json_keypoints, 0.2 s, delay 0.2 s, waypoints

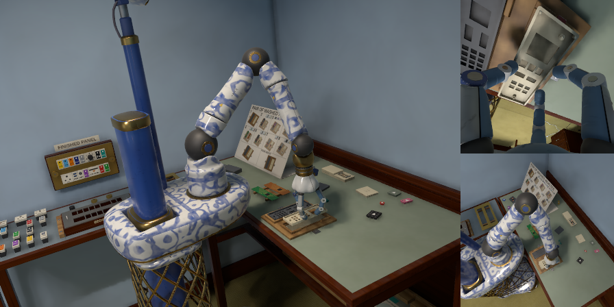R 326 -209 58, 1 0 -100, -11 -99 0, 53, tips 0 -40 147, 26 19 146, -25 19 146. Base. Camera -507 -1152 760, 48 81 -34, 83 -54 -13
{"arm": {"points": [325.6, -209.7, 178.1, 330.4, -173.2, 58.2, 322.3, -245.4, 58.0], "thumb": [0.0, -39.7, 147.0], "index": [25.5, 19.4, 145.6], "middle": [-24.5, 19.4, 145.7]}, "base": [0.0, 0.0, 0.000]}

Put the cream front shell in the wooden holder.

{"arm": {"points": [324.1, -209.6, 174.2, 327.7, -180.3, 54.3, 321.2, -238.4, 54.1], "thumb": [0.0, -28.2, 144.6], "index": [23.0, 13.3, 144.2], "middle": [-21.7, 12.4, 144.2]}, "base": [0.1, -0.4, 0.000]}
